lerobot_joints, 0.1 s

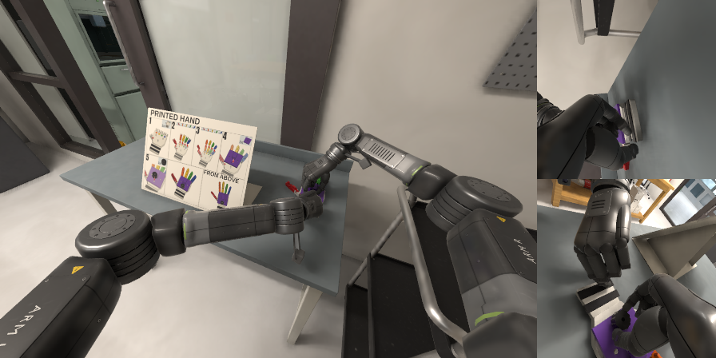R joints 91 48 -82 62 121 -83 -78, 561 -300 39, 0 0 -100, 0 100 0, 17, tips 15 23 124, 15 67 125, 7 43 74, -10 40 66, -21 39 60. L joints 86 -5 -92 85 31 -52 3, 510 -238 24, 72 -1 -69, 0 100 -1, 5, tips 15 -32 125, 15 -62 125, 6 -44 74, -10 -40 66, -21 -40 60. Torso joints 213. Base. Head -14 32. Camera 142 -24 471, 76 -20 -62, -24 -97 3
{"right_j1.pos": 91.2, "right_j2.pos": 48.3, "right_j3.pos": -81.6, "right_j4.pos": 62.4, "right_j5.pos": 120.8, "right_j6.pos": -83.3, "right_j7.pos": -77.9, "right_grip.pos": 18, "right_thumb_x.pos": 15.1, "right_thumb_y.pos": 23.1, "right_thumb_z.pos": 124.2, "right_index_x.pos": 15.2, "right_index_y.pos": 66.7, "right_index_z.pos": 125.3, "right_middle_x.pos": 6.7, "right_middle_y.pos": 43.5, "right_middle_z.pos": 73.6, "right_ring_x.pos": -10.0, "right_ring_y.pos": 40.2, "right_ring_z.pos": 65.8, "right_little_x.pos": -21.2, "right_little_y.pos": 38.6, "right_little_z.pos": 59.7, "left_j1.pos": 85.7, "left_j2.pos": -5.3, "left_j3.pos": -92.0, "left_j4.pos": 85.1, "left_j5.pos": 30.8, "left_j6.pos": -51.8, "left_j7.pos": 2.9, "left_grip.pos": 6, "left_thumb_x.pos": 14.8, "left_thumb_y.pos": -32.4, "left_thumb_z.pos": 124.6, "left_index_x.pos": 15.3, "left_index_y.pos": -61.8, "left_index_z.pos": 125.5, "left_middle_x.pos": 6.3, "left_middle_y.pos": -43.7, "left_middle_z.pos": 74.4, "left_ring_x.pos": -9.9, "left_ring_y.pos": -40.2, "left_ring_z.pos": 66.2, "left_little_x.pos": -21.5, "left_little_y.pos": -39.5, "left_little_z.pos": 59.9, "t1.pos": 213.3, "forward.pos": 0.0, "left.pos": 0.0, "turn_left.pos": 0.0, "pan.pos": -13.8, "tilt.pos": 31.6}

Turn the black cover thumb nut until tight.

{"right_j1.pos": 91.2, "right_j2.pos": 48.3, "right_j3.pos": -81.6, "right_j4.pos": 62.3, "right_j5.pos": 120.8, "right_j6.pos": -83.3, "right_j7.pos": -77.9, "right_grip.pos": 15, "right_thumb_x.pos": 14.8, "right_thumb_y.pos": 23.6, "right_thumb_z.pos": 123.9, "right_index_x.pos": 15.2, "right_index_y.pos": 65.3, "right_index_z.pos": 125.3, "right_middle_x.pos": 6.6, "right_middle_y.pos": 43.6, "right_middle_z.pos": 73.8, "right_ring_x.pos": -10.1, "right_ring_y.pos": 40.5, "right_ring_z.pos": 65.0, "right_little_x.pos": -20.9, "right_little_y.pos": 38.7, "right_little_z.pos": 60.0, "left_j1.pos": 85.6, "left_j2.pos": -5.4, "left_j3.pos": -92.3, "left_j4.pos": 84.7, "left_j5.pos": 31.4, "left_j6.pos": -51.8, "left_j7.pos": 2.6, "left_grip.pos": 6, "left_thumb_x.pos": 15.6, "left_thumb_y.pos": -32.5, "left_thumb_z.pos": 125.0, "left_index_x.pos": 15.2, "left_index_y.pos": -63.2, "left_index_z.pos": 126.7, "left_middle_x.pos": 6.2, "left_middle_y.pos": -43.3, "left_middle_z.pos": 74.0, "left_ring_x.pos": -9.9, "left_ring_y.pos": -40.3, "left_ring_z.pos": 66.2, "left_little_x.pos": -21.2, "left_little_y.pos": -39.5, "left_little_z.pos": 60.0, "t1.pos": 213.1, "forward.pos": -0.2, "left.pos": 0.0, "turn_left.pos": 0.0, "pan.pos": -13.7, "tilt.pos": 31.6}
